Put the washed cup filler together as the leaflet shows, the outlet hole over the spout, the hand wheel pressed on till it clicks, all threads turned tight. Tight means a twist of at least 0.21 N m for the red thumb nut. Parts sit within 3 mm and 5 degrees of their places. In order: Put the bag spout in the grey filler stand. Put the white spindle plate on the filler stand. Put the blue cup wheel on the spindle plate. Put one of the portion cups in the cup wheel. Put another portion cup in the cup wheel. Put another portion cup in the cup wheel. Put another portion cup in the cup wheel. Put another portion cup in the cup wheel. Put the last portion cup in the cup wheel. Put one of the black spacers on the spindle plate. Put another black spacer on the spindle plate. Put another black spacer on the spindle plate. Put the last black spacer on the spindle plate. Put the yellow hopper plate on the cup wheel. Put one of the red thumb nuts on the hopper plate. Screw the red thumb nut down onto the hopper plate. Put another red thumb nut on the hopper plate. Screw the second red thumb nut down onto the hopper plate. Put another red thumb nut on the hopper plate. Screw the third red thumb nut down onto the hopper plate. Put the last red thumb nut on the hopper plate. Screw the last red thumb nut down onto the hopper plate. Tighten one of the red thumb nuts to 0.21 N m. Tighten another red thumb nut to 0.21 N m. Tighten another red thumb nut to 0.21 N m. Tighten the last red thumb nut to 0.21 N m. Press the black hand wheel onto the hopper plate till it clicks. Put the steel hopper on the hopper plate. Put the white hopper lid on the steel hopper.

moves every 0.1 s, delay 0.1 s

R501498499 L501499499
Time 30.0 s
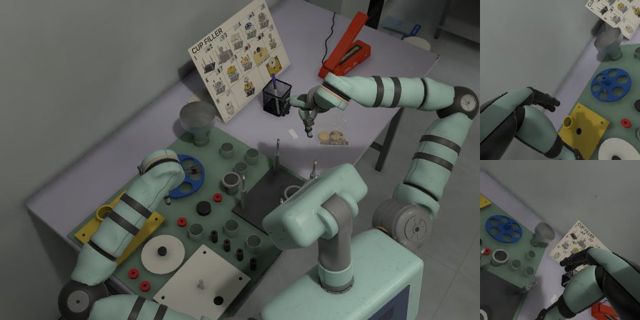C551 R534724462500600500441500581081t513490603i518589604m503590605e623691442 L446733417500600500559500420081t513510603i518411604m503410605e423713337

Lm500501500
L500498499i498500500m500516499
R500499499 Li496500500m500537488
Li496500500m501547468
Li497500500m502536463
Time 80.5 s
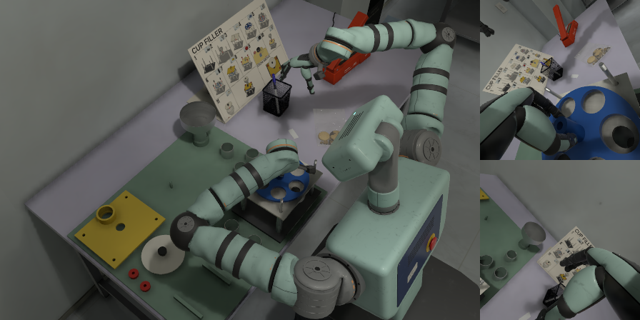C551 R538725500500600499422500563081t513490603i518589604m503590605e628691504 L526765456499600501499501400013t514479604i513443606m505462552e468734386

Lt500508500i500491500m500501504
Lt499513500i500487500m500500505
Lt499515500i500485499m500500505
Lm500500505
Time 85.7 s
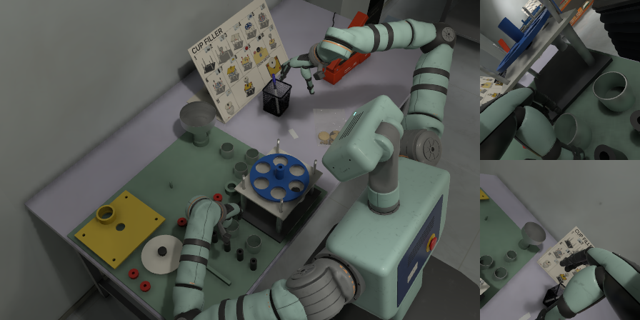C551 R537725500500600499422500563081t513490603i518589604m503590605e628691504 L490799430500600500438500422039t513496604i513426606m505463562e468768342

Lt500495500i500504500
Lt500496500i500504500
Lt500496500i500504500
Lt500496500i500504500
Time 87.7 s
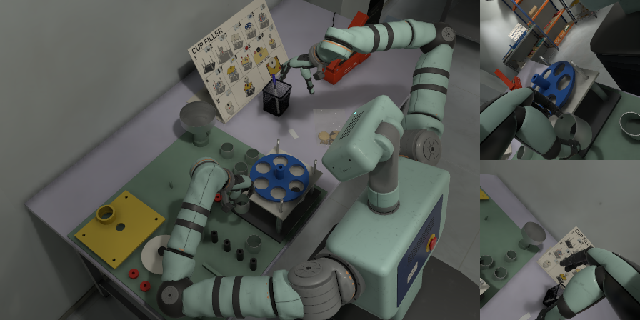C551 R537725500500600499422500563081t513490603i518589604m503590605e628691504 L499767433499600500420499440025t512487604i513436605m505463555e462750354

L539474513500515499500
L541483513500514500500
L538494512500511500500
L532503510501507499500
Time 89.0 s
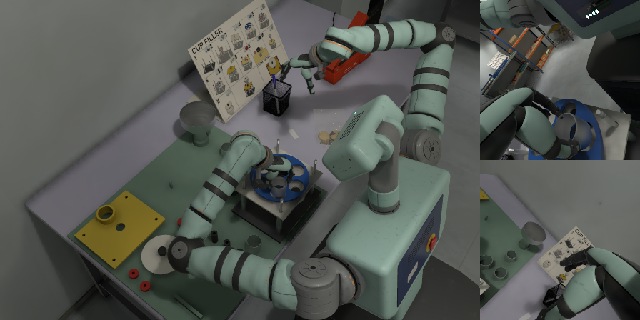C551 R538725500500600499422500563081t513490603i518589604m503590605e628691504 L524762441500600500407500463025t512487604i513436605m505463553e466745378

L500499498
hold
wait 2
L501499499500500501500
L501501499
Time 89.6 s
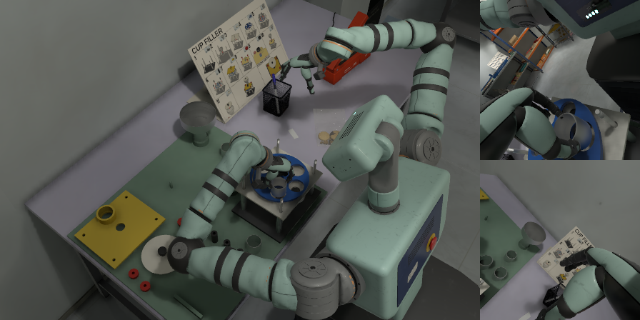C551 R538725500500600499422500563081t513490603i518589604m503590605e628691504 L524763441500600500407500463025t512487604i513436605m505463553e466746378

L501502499500501501500
L500503498
L500503498500500500500
L501503499
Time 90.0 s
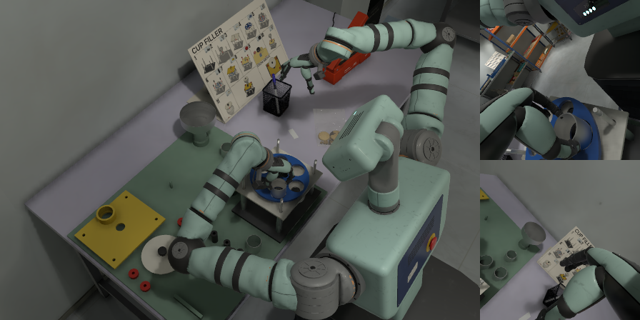C551 R538725500500600499422500563081t513490603i518589604m503590605e628691504 L524764441498600500407499464025t512487604i513436605m505463553e466746378

L501503499
L500504499
L500504499e502509500
L500503499
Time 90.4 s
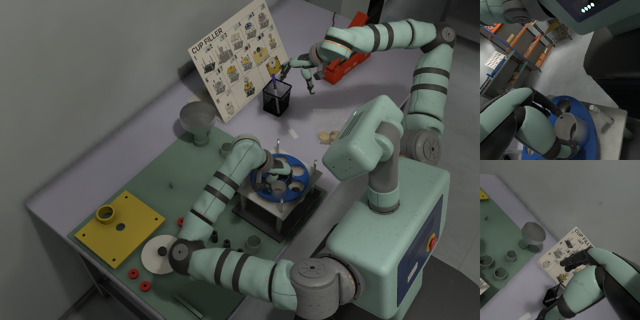C551 R538725500500600499422500563081t513490603i518589604m503590605e628691504 L524767441499600500407499464025t512487604i513436605m505463553e466748378

L500503498
L501504498
L501504499
L500503499
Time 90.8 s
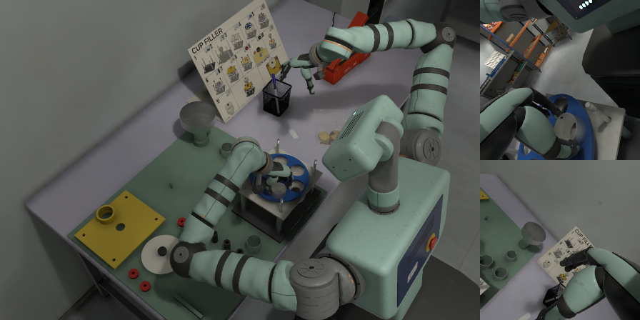C551 R538725500500600499422500563081t513490603i518589604m503590605e628691504 L524769441499600500407499464025t512487604i513436605m505463553e467750378

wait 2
Lt501491499i500508499m500499500
Lt500497500i500503500m500499500
Lt500501500i500499500m500501500
Lt500501500i500499500m500501500
Lt500502500i500498500
Lt500503500i500498500
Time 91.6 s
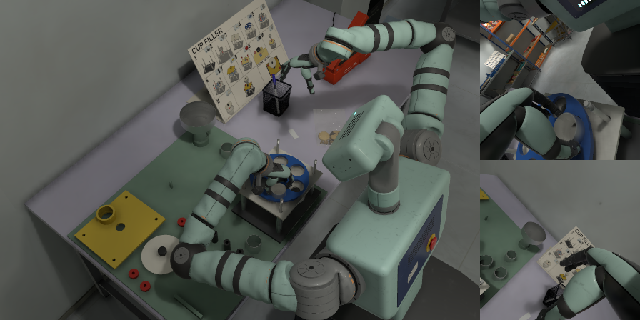C551 R538725500500600499422500563081t513490603i518589604m503590605e628691504 L524770441499600500407499464028t512489604i513434605m505463553e467751377

Lt500506500i500494500m500500501
Lt500507500i500493500m500500505
Li500494500m500501506
Lm500501506
Lm500500505
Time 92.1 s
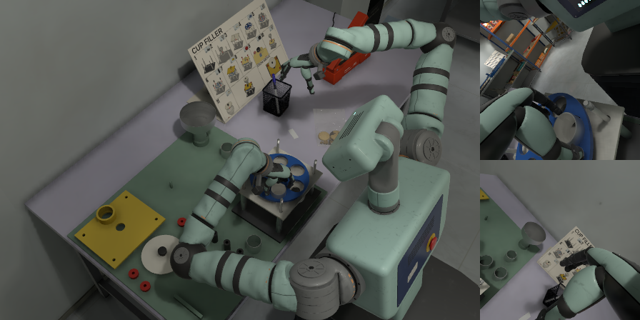C551 R538725500500600499422500563081t513490603i518589604m503590605e628691504 L524770441499600500407499464037t512495605i513427605m505464557e467751377

hold
Lt501500500
hold
L500497499
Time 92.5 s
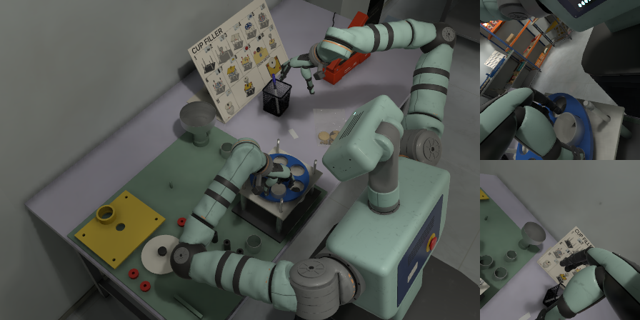C551 R538725500500600499422500563081t513490603i518589604m503590605e628691504 L524770441499600500407499464039t512496604i513426605m505464562e467751377

L500489497
L497480494
L491472485500502500500
L484468475500504500500
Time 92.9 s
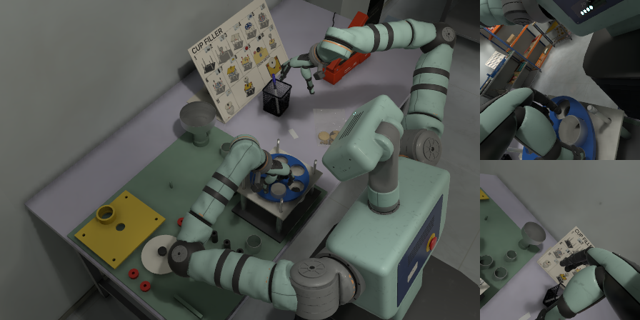C551 R538725500500600499422500563081t513490603i518589604m503590605e628691504 L522764440499600500407499464039t513496604i513426605m505464562e466748377

L480476469500505500500
L478489467500506499500
L479505469499507499500
L481520472499507500500
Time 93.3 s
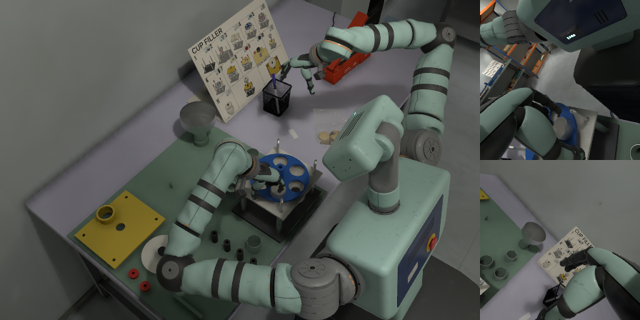C551 R538725500500600499422500562081t513490603i518589604m503590605e628691504 L514756427499600501404500471039t513496604i513426605m505464562e461741365

L485534477499507500500e502528474
L488545482499508500500
L492550487500508500500
L496549491500507500500
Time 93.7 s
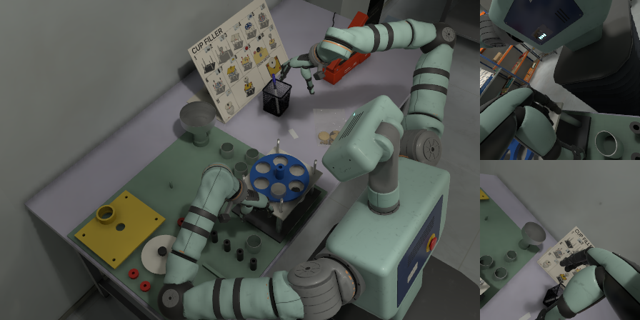C551 R537725500500600499422500563081t513490603i518589604m503590605e628691504 L507773418500600500402500482039t513496604i513426605m505464562e462752353

L499542495500505501500
L500533498500503501500
L500521499
L501511499
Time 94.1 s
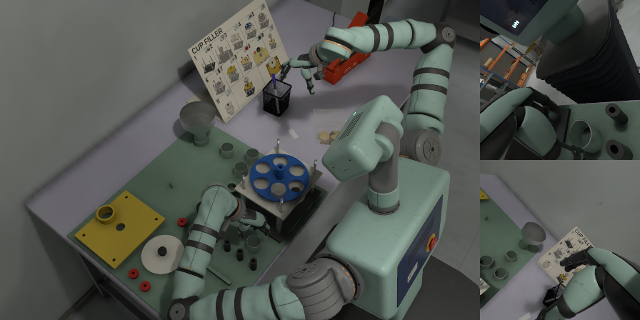C551 R538724500500600499422500563081t513490603i518589604m503590605e628691504 L506791416500600500401500489039t513496604i513426605m505464562e466764349

L501504499
hold
hold
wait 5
L501502500
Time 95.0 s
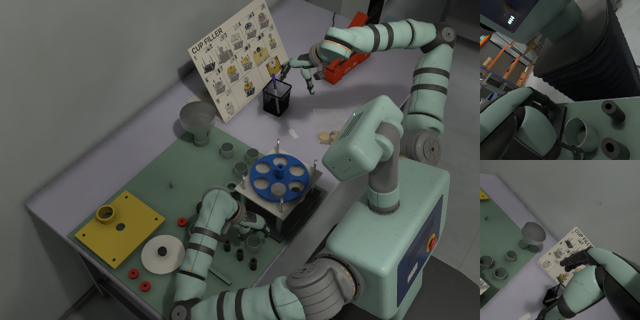C551 R537725500500600499422500563081t513490603i518589604m503590605e628691504 L506793416500600500401500488039t513496604i513426605m505464562e467766348

L501505500499501500500e504508502
L501508499e505509502
L501510499500500500500
L500509499
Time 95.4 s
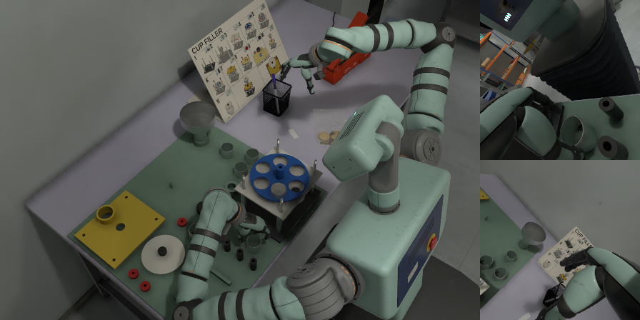C551 R538725500500600499422500563081t513490603i518589604m503590605e628691503 L506796417500600499401500489039t513496604i513426605m505464562e468768349

L500507499
hold
hold
hold
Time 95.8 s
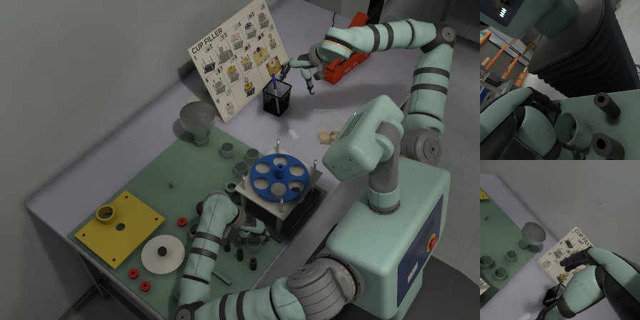C551 R537725500500600499422500563081t513490603i518589604m503590605e628691504 L506799417500600500401500489039t513496604i513426605m505464562e469771348

Lt500495500i500505500
hold
Li500505500
Lt500496500i500505500
Lt500496500i500505500
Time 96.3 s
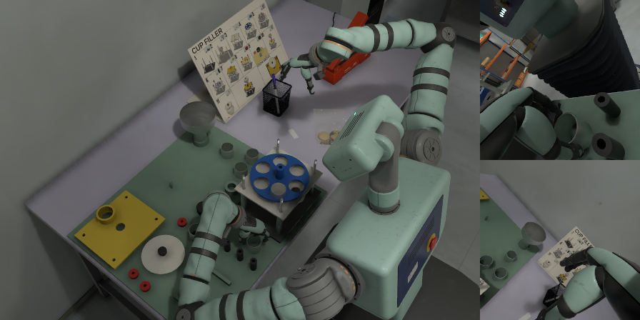C551 R537725500500600499422500563081t513490603i518589604m503590605e628691504 L506799417500600500401500489032t513492604i513431605m505464562e469770348

Lt500496500i500505500
Lt500496500i500505500
Lt499500500i500501500
Lt500497500i500504500
Lt501492499i501508499m500500498
Lt501489498i501511498m500500497
hold
L501495499t500488499i501512498m500500497
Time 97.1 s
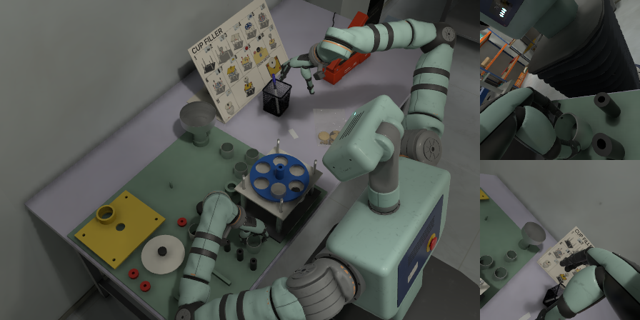C551 R537725500500600499422500563081t513490603i518589604m503590605e628691504 L506799417500600500401500489025t513487604i513436605m505464560e469770348

L501488500m500500497
L500477500
L501465501500499500500m500500497
L502457504500498500500
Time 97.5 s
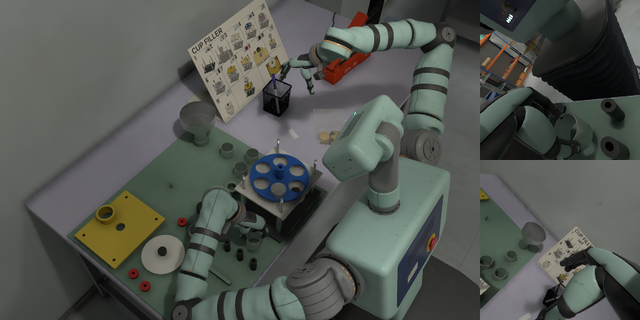C551 R537725500500600499422500563081t513490603i518589604m503590605e628691504 L506792417500600500401500489025t513487605i512437605m505464557e467767349

L502452508500496499500
L502451513500494499500t501488498m500499498e491472519
L503453518500494500500
L505456525500494500500
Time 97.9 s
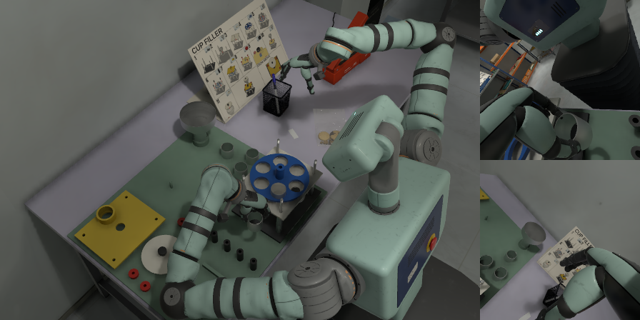C551 R538725500500600499422500563081t513490603i518589604m503590605e628691504 L507772422500600500402500482025t513487605i512436605m505463554e463754355

L506461532500494500500
L507469538500494500500
L507477542501494500500
L507486546501494500500
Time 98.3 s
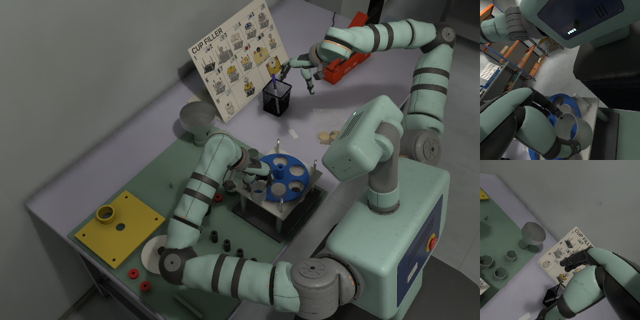C551 R538725500500600499422500563081t513490603i518589604m503590605e628691504 L509756437500600499404500473025t513487605i512436605m505463553e462742369

L508496548501494500500
L508505546501494500500
L507512540502495500500
L505517530
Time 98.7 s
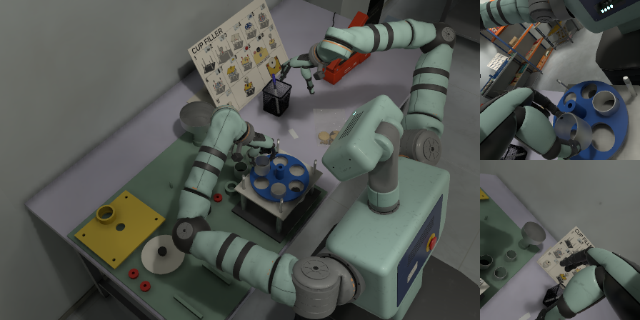C551 R538725500500600499422500563081t513490603i518589604m503590605e628691504 L513756457500600498406500465025t513487605i512436605m505463553e469738387

R500498498 L503517517
L501512507
L500505501
hold
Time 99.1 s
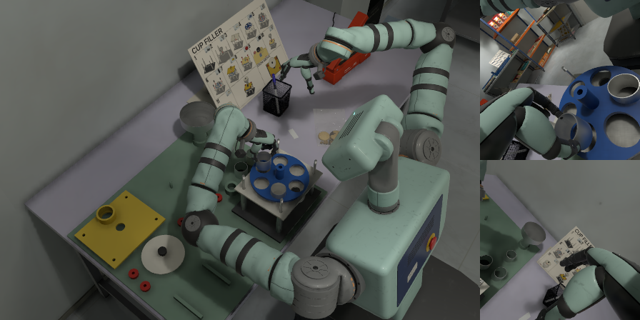C551 R538725500500600499422500563081t513490603i518589604m503590605e628691504 L514762465500600499407500464025t513487605i512436605m505463553e473742393

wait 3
L500499498
hold
L500499498
hold
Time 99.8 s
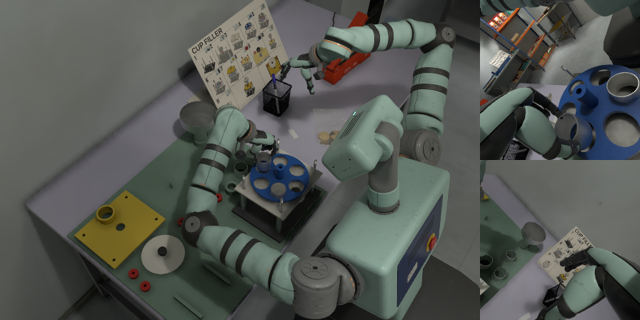C551 R538725500500600499422500563081t513490603i518589604m503590605e628691504 L514763465500600500407500464025t513487605i512436605m505463553e473743393

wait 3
L500499498499499501500
L500501498
L500503498
L500503499
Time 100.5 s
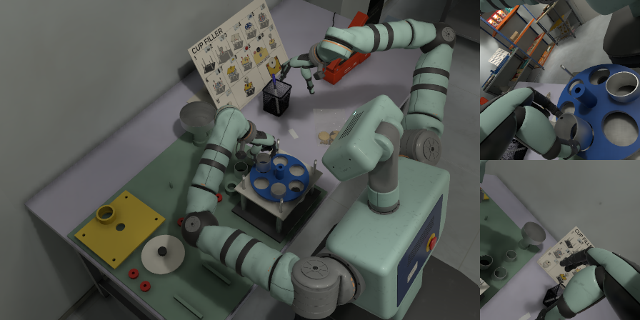C551 R538725500500600499422500563081t513490603i518589604m503590605e628691504 L514763464499600499407499463025t513487605i512436605m505463553e473742393

L500503499e503507502
L501503498
L501503498
L500503498
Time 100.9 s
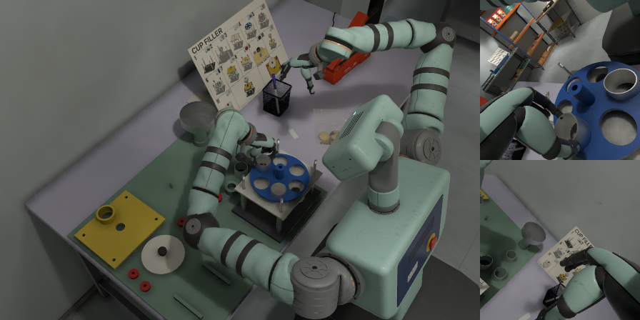C551 R538725500500600499422500563081t513490603i518589604m503590605e628691503 L514766464500600499407499463025t513487605i512436605m505463553e474745393

L500503499
L500503499
L500503498
L501504498
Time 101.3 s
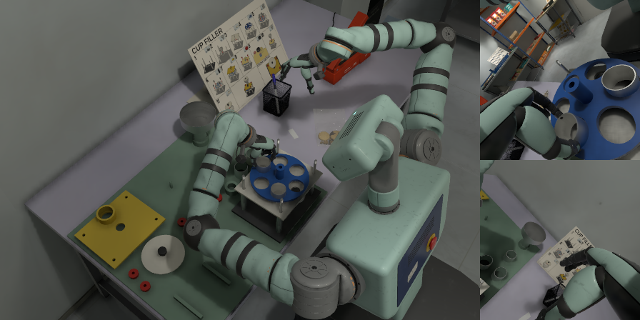C551 R538725500500600499422500563081t513490603i518589604m503590605e628691503 L514768465499600499407499463025t513487605i512436605m505463553e474746393

L501504498
L500502499
hold
hold
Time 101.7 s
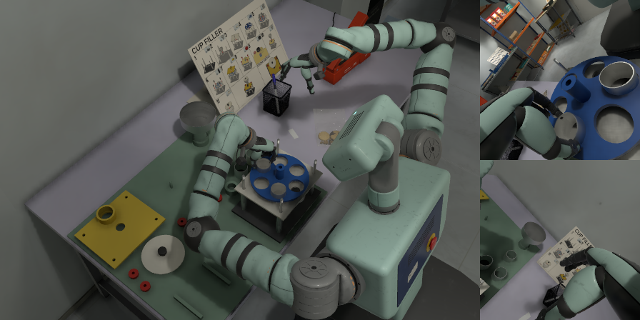C551 R538724500500600499422500563081t513490603i518589604m503590605e628691503 L514769464500600499407499463025t513487605i512436605m505463553e474748392

hold
Lt500494499i501506499
Lt499500500i500501500
Lt500501500i500499500
Lt500502500i500498500
Lt500502500i500498500
Lt500503500i500497500
Lt500507500i500492500m500501503
Li500492500m500501506
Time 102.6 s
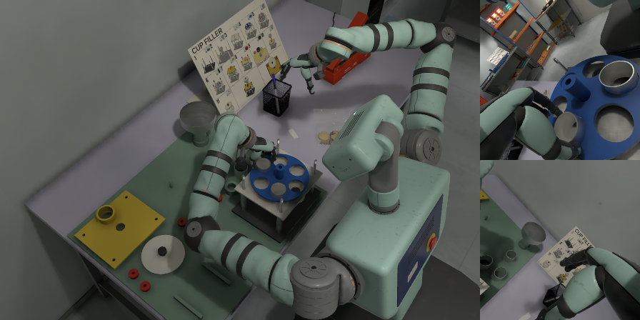C551 R538725500500600499422500563081t513490603i518589604m503590605e628691504 L514770465499600499407499463031t513491604i512432605m505463553e474748392

Lm500501506
Lm500500505
Lm500500504
hold
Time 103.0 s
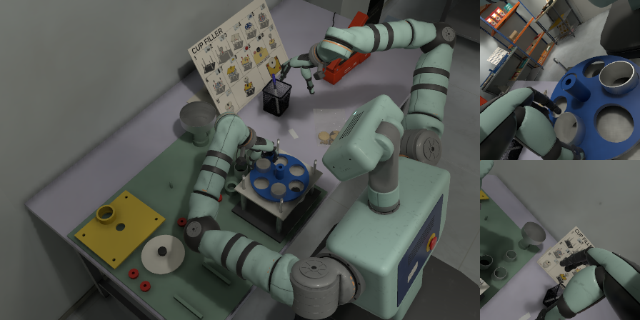C551 R538725500500600499422500563081t513490603i518589604m503590605e628691503 L514770465499600499407499463039t513496604i512425605m505464560e474748392

L500494499
L499487500
L496484504
L491486510
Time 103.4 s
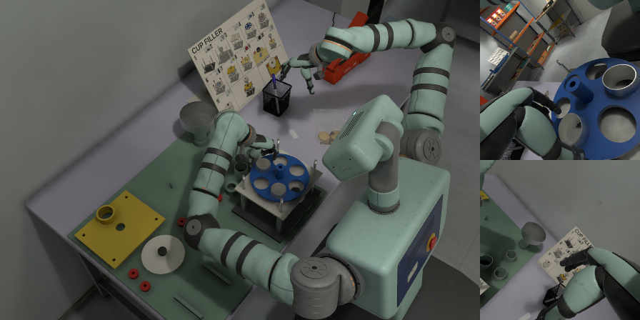C551 R538725500500600499422500563081t513490603i518589604m503590605e628691503 L513766465499600499407499463039t513497604i512425605m505464562e474746393

L485493517
L479502524
L476514526
L478525525
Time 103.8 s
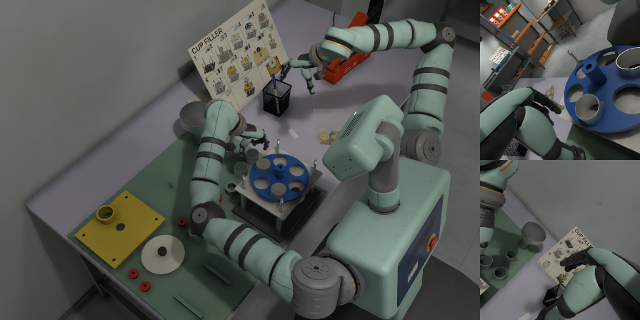C551 R538725500500600499422500563081t513490603i518589604m503590605e628691504 L506766474500600498407499463039t513496604i512425605m505464562e477742398

L481533521
L486539515502500501500
L491540510
L494535505
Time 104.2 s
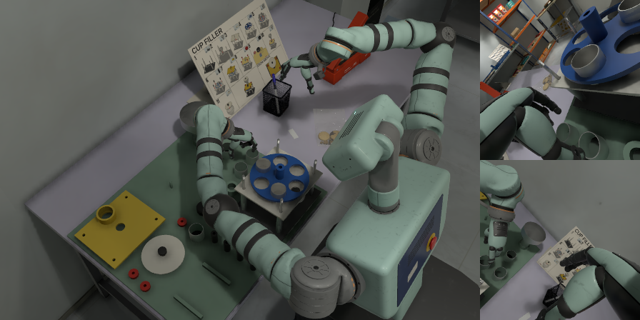C551 R538725500500600499422500563081t513490603i518589604m503590605e628691503 L498781483500600499407500464039t513496604i512425605m505464562e485745406

L497527501
L500518499
L500510499
hold
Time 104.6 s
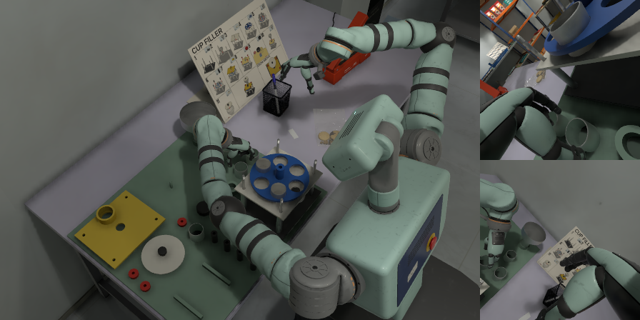C551 R538725500500600499422500563081t513490603i518589604m503590605e628691503 L497792485500600500407500464039t513496604i512425605m505464562e489750408

L501499498
hold
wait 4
L501498497
hold
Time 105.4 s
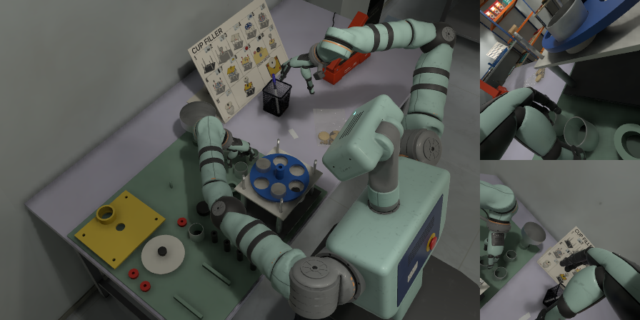C551 R538725500500600499422500563081t513490603i518589604m503590605e628691503 L497793485499600500407499464039t513496604i512425605m505464562e490751408

L501498498
hold
hold
L500501498500500499500
L500504498
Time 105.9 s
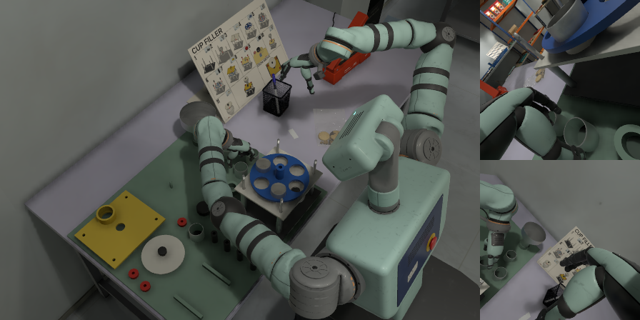C551 R538725500500600499422500563081t513490603i518589604m503590605e628691503 L497793485500600500407500464039t513496604i512425605m505464562e489751408

L501507498
L501509498
L501508498
L501506498
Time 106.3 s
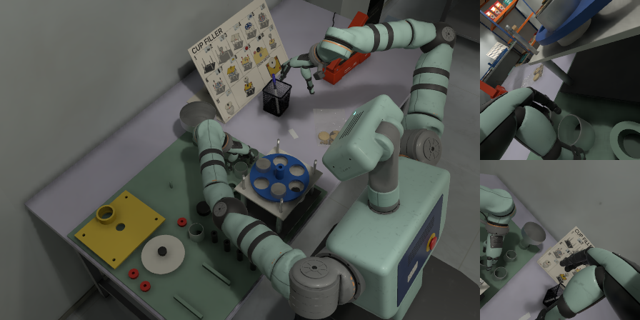C551 R538725500500600499422500563081t513490603i518589604m503590605e628691503 L497797485500600500407500464039t513496604i512425605m505464562e491752408

L500503498
hold
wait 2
Lt500495500i500505500
hold
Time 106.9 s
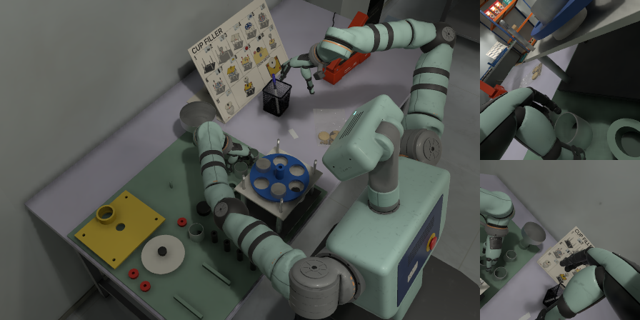C551 R538725500500600499422500563081t513490603i518589604m503590605e628691503 L497799485500600500407500464039t513496604i512425605m505464562e491753409

Li500505500
Lt500496500i500505500
Lt500496500i500505500
Lt500496500i500505500
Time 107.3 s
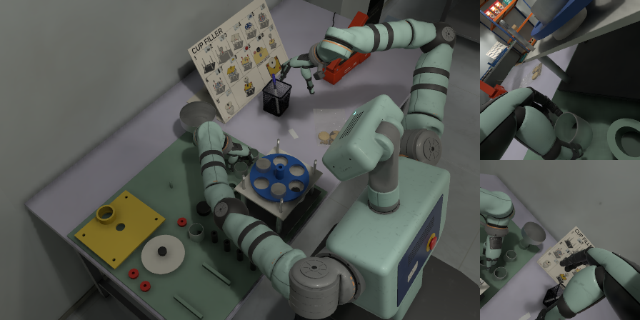C551 R538725500500600499422500563081t513490603i518589604m503590605e628691503 L497799485500600500407500464030t513491604i512432605m505464562e491753409

Lt500496500i500505500
Lt500496500i500501500
Lt500499500i500502500
Lt500495499i501506499m500500499
Lt500491499i501511498m500500497
Lt500490499i501512498
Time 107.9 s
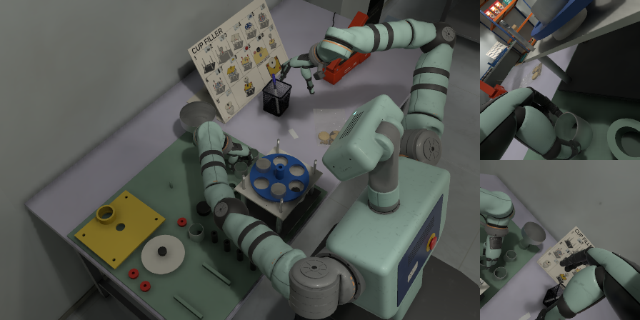C551 R538725500500600499422500563081t513490603i518589604m503590605e628691503 L497799485500600500407500464026t513488604i512435605m505464562e491753409

L501494497t501488499m500500497
L501486497m500500497
L501475498501501500500
L502463498500503500500m500500497
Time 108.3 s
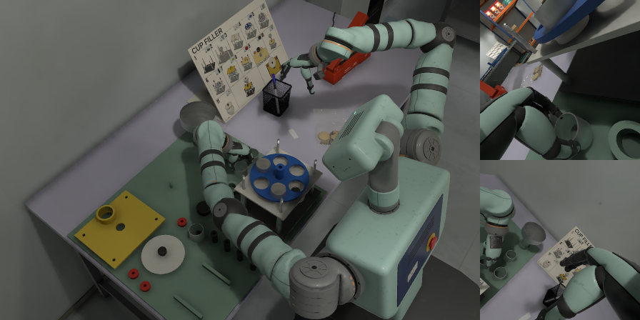C551 R538725500500600499422500563081t513490603i518589604m503590605e628691503 L497797485500600500407500464025t513487605i512436605m505464558e490752408

L504454496500506500500
L507450495500511500500
L511449493500514500500i502511498m500500498
L515449491500515500500
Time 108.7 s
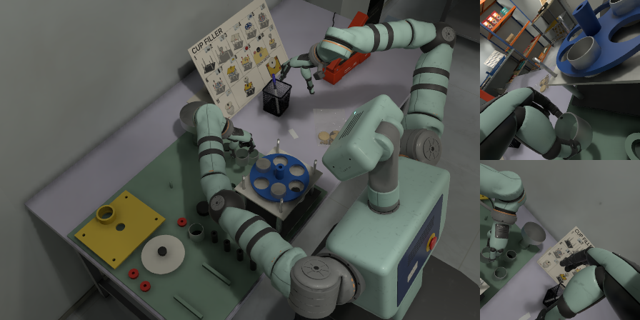C551 R538725500500600499422500563081t513490603i518589604m503590605e628691503 L499778484500600500404500473025t513487605i512436605m505464556e489743410

L521452488500515500500
L527458485499515500500m500499499
L533469483499514499500e500486501
L537482481500513499500
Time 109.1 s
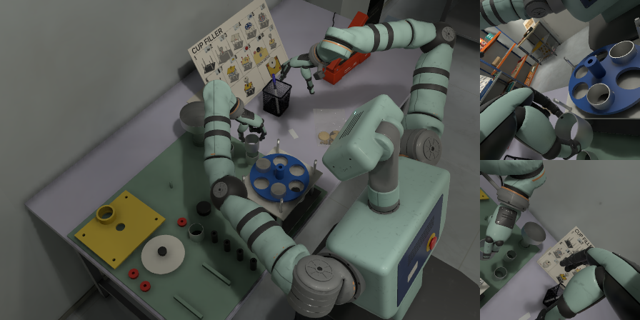C551 R538725500500600499422500563081t513490603i518589604m503590605e628691503 L507758480500600500400500495025t513487605i513436605m505463554e490733412

L537497480500511499500
L535510482499509499500
L527516486499507499500
L516517491
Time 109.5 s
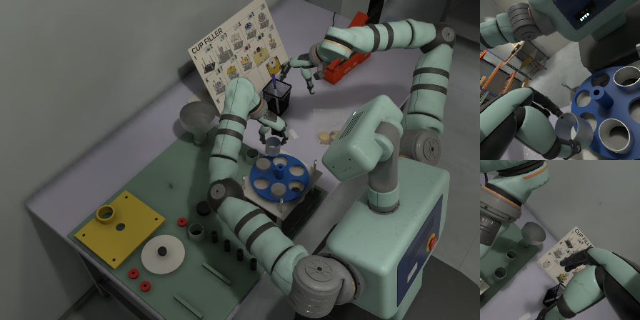C551 R538725500500600499422500563081t513490603i518589604m503590605e628691504 L523756472500600501401500512025t513487605i513436605m505463553e488736410

L508513495
L503506497
hold
hold
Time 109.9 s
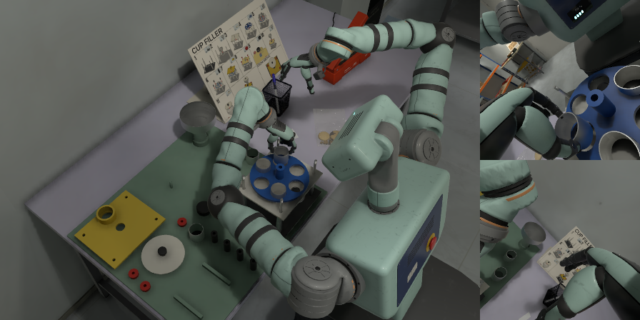C551 R537725500500600499422500563081t513490603i518589604m503590605e628691504 L527762470500600500401500515025t513487605i513436605m505463553e488741410

hold
hold
L500500499500500501500
L500501499
L501502499500500501500
